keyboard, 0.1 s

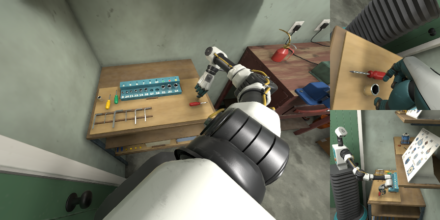R 223 580 526, -25 96 10, -36 0 -93, 23, tips 15 21 124, 16 73 125, 6 43 74, -10 40 66, -21 39 59. Base. Head -43 55. Camera 658, 0 82 57, 100 0 0

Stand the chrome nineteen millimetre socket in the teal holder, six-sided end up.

> f4 x8 thumb 0 5 -1 index 0 -5 -1 middle 0 0 -2 ring 0 0 -2 little 0 0 -1
